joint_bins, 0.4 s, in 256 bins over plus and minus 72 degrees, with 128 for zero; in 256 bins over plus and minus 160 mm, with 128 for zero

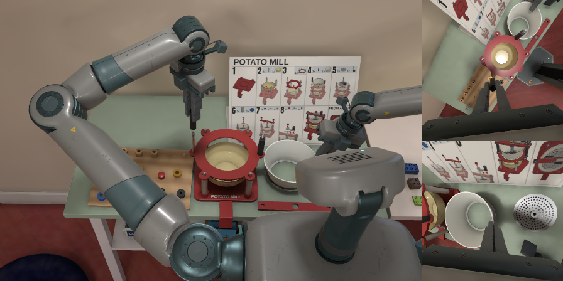R joints 113 35 -126 117 -76 44 -110, 528 -100 71, 0 32 -95, 1 -95 -32, 2. L joints 111 52 -86 113 109 -103 15, 518 279 281, 1 0 -100, -75 -66 0, 16. Torso joints 615. Base. Camera -299 214 1131, 65 1 -76, 3 -100 1

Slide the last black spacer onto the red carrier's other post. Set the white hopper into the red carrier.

128 128 128 128 128 128 128 0 128 128 128 129 128 128 128 15 128 128 128 128
